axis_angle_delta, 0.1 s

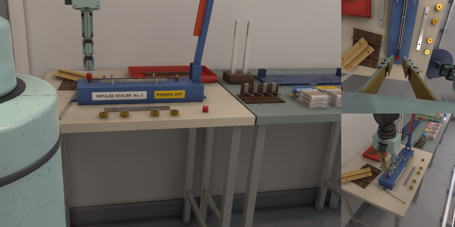R 649 -186 130, 0 0 -100, -100 0 0, 34. Base. Camera -530 -194 408, 91 -20 -36, -20 -98 4

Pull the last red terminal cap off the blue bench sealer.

position: 0.1 -0.1 -2.3
base: 0.0 0.0 0.0
